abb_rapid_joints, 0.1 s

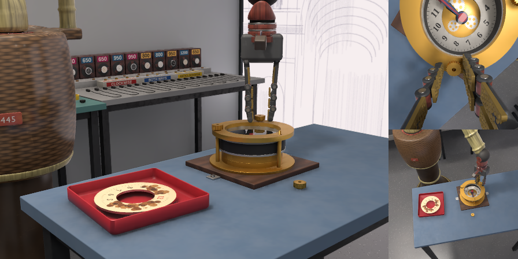R joints -56 38 33 71 0 37 -92, 400 543 109, 0 0 -100, -54 -84 0, 32. Torso joints 404. Camera 1341 -67 334, -88 41 -23, 43 91 -1
MoveAbsJ [-55.6,38.4,32.8,71.2,0.4,37.2,-92.2], vmax, fine, tool0;
g_MoveTo 32.0;
Set_torso [404.1];

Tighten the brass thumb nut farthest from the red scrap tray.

MoveAbsJ [-55.6,38.6,32.7,70.9,0.3,37.6,-122.1], vmax, fine, tool0;
g_MoveTo 14.0;
